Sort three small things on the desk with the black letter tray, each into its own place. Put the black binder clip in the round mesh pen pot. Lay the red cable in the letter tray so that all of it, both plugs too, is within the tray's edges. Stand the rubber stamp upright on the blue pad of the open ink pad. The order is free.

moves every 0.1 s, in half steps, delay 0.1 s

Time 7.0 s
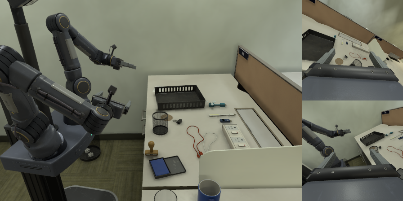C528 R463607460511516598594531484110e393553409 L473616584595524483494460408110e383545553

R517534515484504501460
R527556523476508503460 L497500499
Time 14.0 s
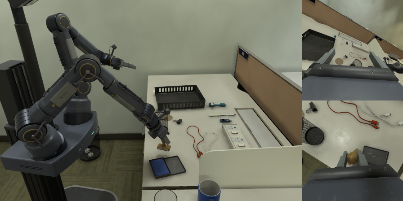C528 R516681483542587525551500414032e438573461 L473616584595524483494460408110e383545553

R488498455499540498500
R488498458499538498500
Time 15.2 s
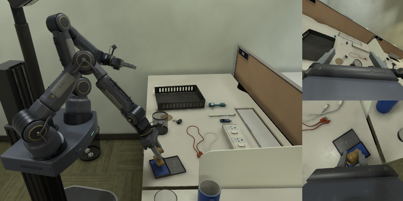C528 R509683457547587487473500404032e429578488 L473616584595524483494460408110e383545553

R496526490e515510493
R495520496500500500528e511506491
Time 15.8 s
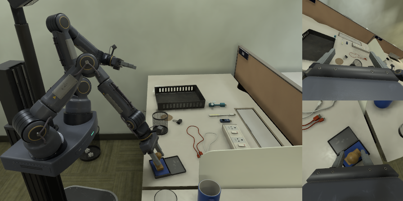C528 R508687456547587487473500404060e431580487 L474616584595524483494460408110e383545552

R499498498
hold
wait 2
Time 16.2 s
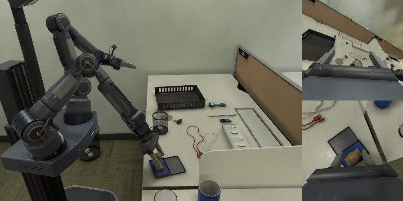C528 R508687456547587487473500404060e431580487 L474616584595524483494460408110e383545552

R494488502 L506508494500502504500
R487470501 L518520491501504509500
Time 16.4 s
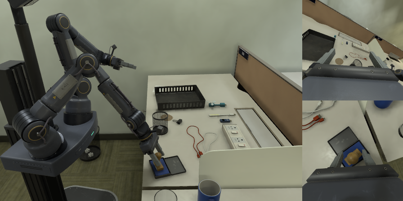C528 R508687456547588487473500404060e431580488 L474616584595526482494460408110e383545553

R478444502 L535540485503508517500
R468424499 L550560478503510524460
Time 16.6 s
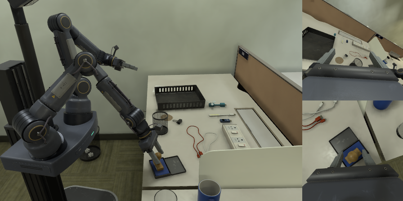C528 R506682457547587487473500404060e427577489 L478620583593531480494461408110e385545556

R462416477 L564576474503512531460
R458426448500500500540 L567582472504514533460
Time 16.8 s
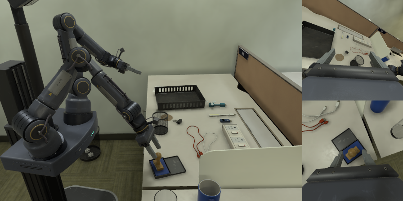C528 R502673455547587487473500404060e421571489 L485628580588541477494461408103e391546562

R457438421500500500540 L571586470506516536460
R458448403499500498540 L569588471506516536460
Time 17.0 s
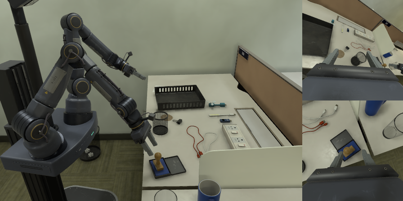C528 R498666448547587487473500404064e417565483 L492638577581552472493462408074e399548569

R457454395499500498540 L567586472509516532460
R457456397500500500532 L564582474512518526470
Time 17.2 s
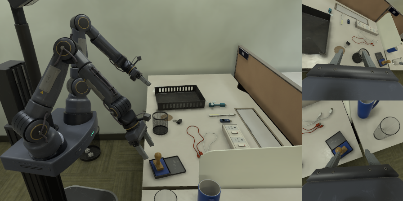C528 R494661437548587487473500404092e414559475 L500647574572562469492464407045e409551575

R456454396 L563578477518524517500
R458456399 L562576478523528509500
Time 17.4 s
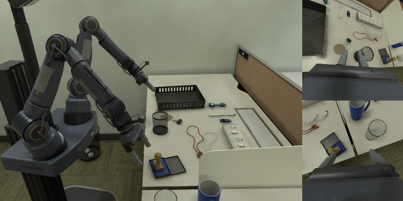C528 R489656427548587487473500404110e411554466 L507656572564569467487468406030e420555580

R459460405499502498500 L560574479525530506500
R464462416 L557576478527530505500
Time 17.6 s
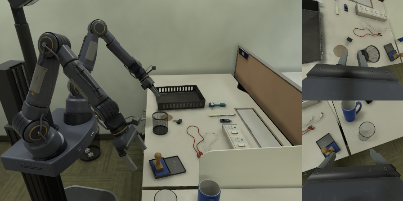C528 R485652417548587487473500404110e408551460 L513664570559573467477476406030e429560582

R475472438 L558576480527530505500
R485484462 L558574480527528505500
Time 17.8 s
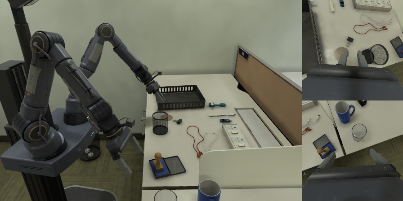C528 R482649410548587486473500404110e405549455 L520672567554578468467485407030e439565581

R491492482 L555572482527528505500
L549564484524526504500
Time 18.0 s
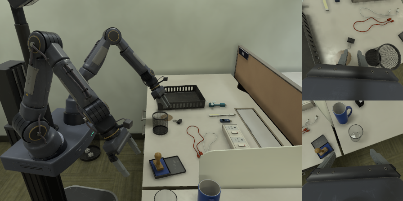C528 R482648407548587486473500404110e405549454 L526680565549582470457493410030e448571579

R497498499 L533546489515518502500
L522528493510512501500
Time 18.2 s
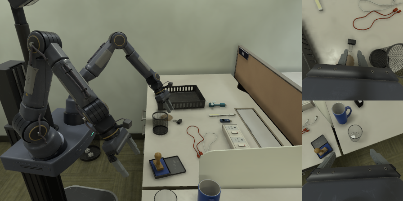C528 R482648407548587486473500404110e405549454 L530686564546584471450498413030e454575576

L509512499
hold
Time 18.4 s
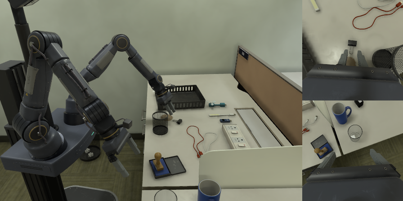C528 R481648407548587486473500404110e405549454 L532688564545585472448500415030e456577575

hold
hold
hold
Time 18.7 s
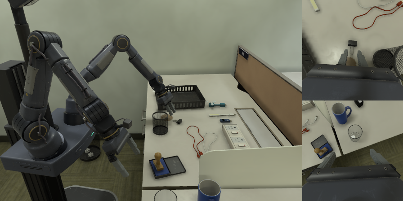C528 R482648407548587486473500404110e405549455 L532688564545585472448500414030e456577575

hold
L496496498
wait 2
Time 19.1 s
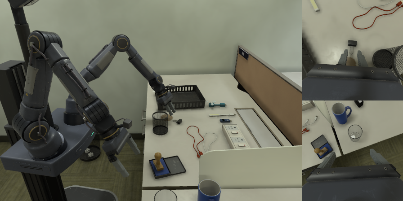C528 R482648407548587486473500404110e405549455 L531687564545585472448500414030e456576575

L497496499
hold
L499500498
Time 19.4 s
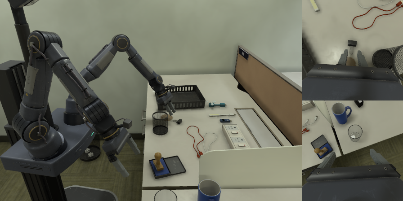C528 R482648407548587486473500404110e405549455 L531687564545585472448500414030e456576575

L502508499
L505520497500502500500
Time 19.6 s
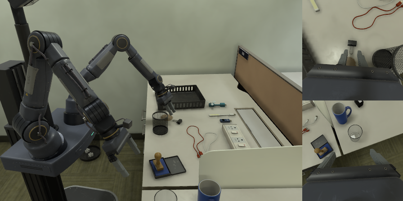C528 R481648407548587486473500404110e405549455 L532688563545585472448500414030e456577575

L510536496
L511548495500502500500
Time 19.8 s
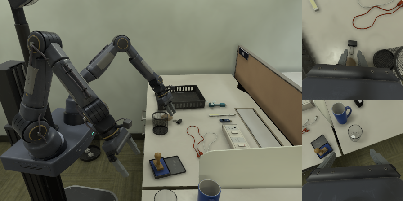C528 R481648407548587486473500404110e405549455 L532690563545585472447500415030e458580576

L511542495502502499500
L507532493
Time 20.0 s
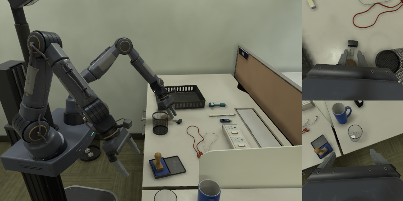C528 R482648407548587486473500404110e405549454 L534696563545585471447499415030e461584576

L506520494
L504516495
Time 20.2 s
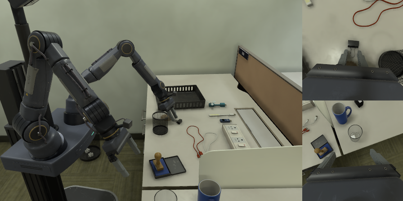C528 R482648407548587486473500404110e405549455 L535699562545585472447500415030e462586577

hold
hold
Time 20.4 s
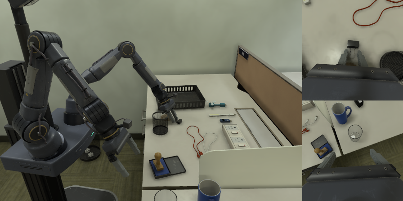C528 R481648407548587486473500404110e405549454 L535700562545585472447500415030e463587577

L500504500500500500470
hold
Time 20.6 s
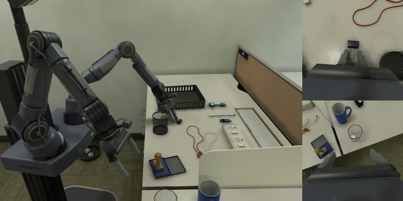C528 R481648407548587486473500404110e405549454 L535700562545585472447500415030e463587577

hold
hold
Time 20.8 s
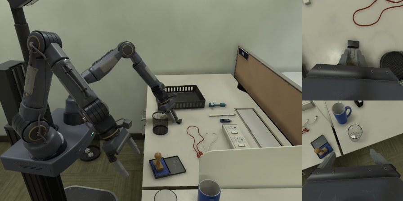C528 R481648407548587486473500404110e405549454 L535700562545585472447500415016e463587577

hold
hold
hold
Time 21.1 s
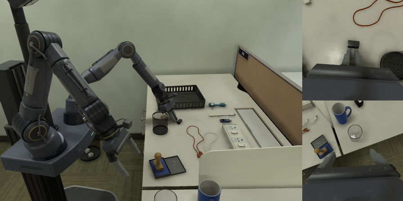C528 R481648407548587486473500404110e405549454 L535700562545585472447500415015e463587577

hold
L498494497
L497480495501500502500
L490452492503500505500
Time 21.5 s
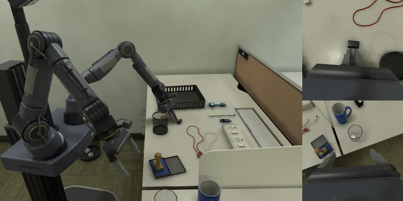C528 R482648407548587486473500404110e405549455 L535699562545585472447500415015e462586576

L482430486506498513500
L470416474510496520500
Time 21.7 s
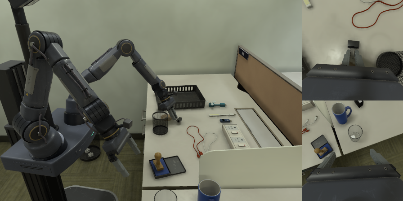C528 R482648407548587486473500404110e405549455 L534692561541587474447500415015e461579570

L460412466514494526500
L452408462517494532500
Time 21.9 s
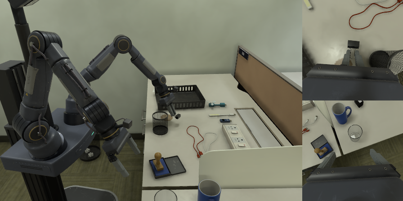C528 R482648407548587486473500404110e405549455 L530683557534591478449499414015e458572559

L447410458519492533500
L440422450519492530500
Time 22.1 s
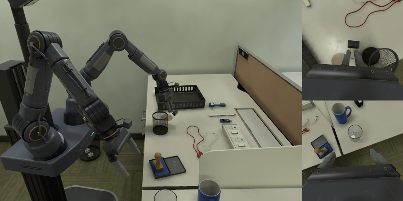C528 R482648407548587486473500404110e405549455 L525674553524596485451499413015e454565547

L432438444518492529500
L430458442515494528500
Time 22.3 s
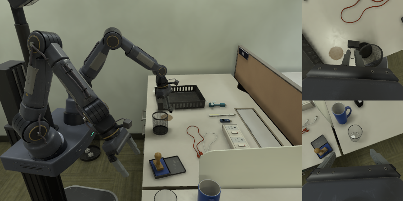C528 R481648407548587486473500404110e405549455 L518667547514599492454500411015e449561539

L437474445513494525500
L453488459510496520500e488494463
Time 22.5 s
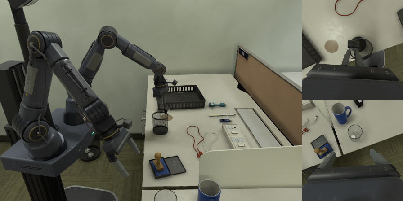C528 R481648407548587486473500404110e405549455 L512664542506600497456500410015e445560533

L469496473507498512500
L485500488
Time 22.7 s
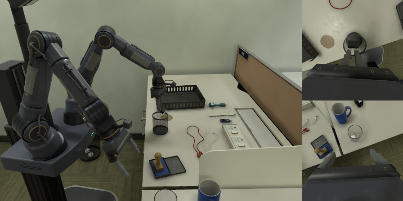C528 R482648407548587486473500404110e405549454 L508663539501600500457500410015e445559530

hold
L498498501498500501500
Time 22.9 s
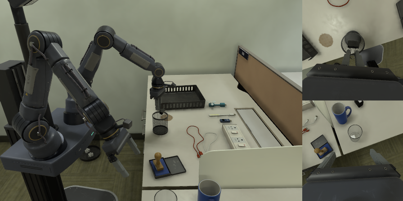C528 R481648407548587486473500404110e405549454 L508664538500600501456501410015e444559529

hold
hold
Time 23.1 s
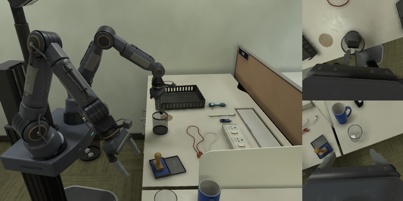C528 R481648407548587486473500404110e405549454 L508664538500600500457500410015e445559530

L497510499
L497522499
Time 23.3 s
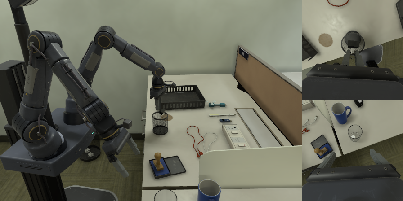C528 R481648407548587486473500404110e405549454 L508664538500600500456500410015e445559530

L497542499
L500558500
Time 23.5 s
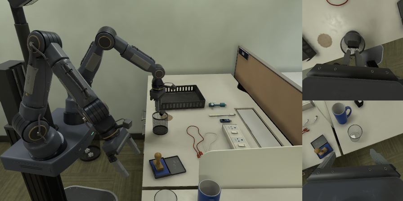C528 R481648407548587486473500404110e405549454 L508668538500600500456500410015e447561529

L498568501
L498570501
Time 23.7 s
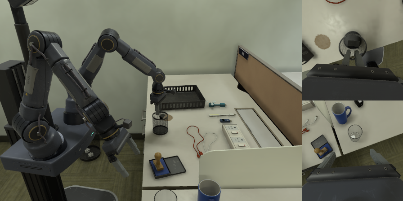C528 R482648407548587486473500404110e405549454 L508676538500600500456500410015e451564528

L497568499
L497562499
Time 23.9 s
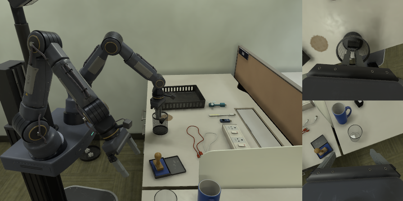C528 R482648407548587486473500404110e405549454 L508683538500600500456500410015e455568528

L498550501
L498536501
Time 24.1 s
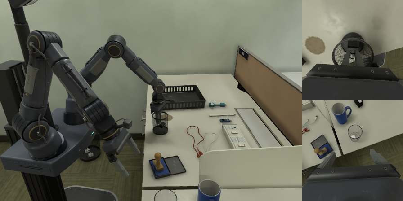C528 R482648407548587486473500404110e405549454 L508689538500600500456500410015e458571527

L497526499
L497518499500500500510
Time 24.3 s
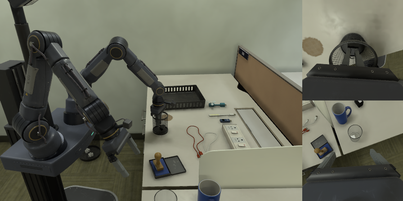C528 R482648407548587486473500404110e405549454 L508692538500600500456500410015e459573527

L497510499500500500507
hold
